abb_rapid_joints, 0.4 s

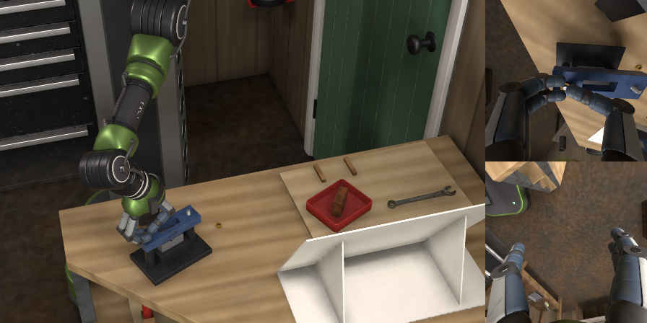R joints -2 55 20 1 -115 2, 661 -199 184, 0 0 -100, 100 0 0, 126, tips 0 -75 146, 12 74 147, -12 74 147. L joints -10 39 36 -24 -106 -38, 613 168 99, 0 0 -100, -67 75 0, 0, tips 0 9 127, 12 -9 131, -12 -7 129. Torso joints 828. Base. Camera 1667 448 1285, -74 -6 -67, -8 100 0
T_ROB_R: MoveAbsJ [-2.0,54.7,20.3,1.4,-115.0,2.1], vmax, fine, tool0;
T_ROB_R: g_MoveTo 126.1;
T_ROB_R: Set_thumb [0.0,-74.9,145.6];
T_ROB_R: Set_index [11.5,73.6,146.7];
T_ROB_R: Set_middle [-11.5,73.6,146.7];
T_ROB_L: MoveAbsJ [-10.3,38.8,36.0,-24.2,-106.3,-38.1], vmax, fine, tool0;
T_ROB_L: g_MoveTo 0.0;
T_ROB_L: Set_thumb [0.0,8.6,126.7];
T_ROB_L: Set_index [11.5,-8.9,130.6];
T_ROB_L: Set_middle [-11.5,-6.5,129.3];
Set_torso [828.2];
Set_base [0.0,0.0,0.0];

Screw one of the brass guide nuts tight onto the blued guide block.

T_ROB_R: MoveAbsJ [-2.0,55.4,19.0,1.4,-114.3,2.1], vmax, fine, tool0;
T_ROB_L: MoveAbsJ [-13.2,24.2,60.3,-40.2,-84.0,-88.3], vmax, fine, tool0;
T_ROB_L: Set_thumb [0.0,3.1,124.2];
T_ROB_L: Set_index [11.5,-1.0,126.4];
T_ROB_L: Set_middle [-11.5,-1.7,126.6];
Set_base [0.1,-0.1,0.0];
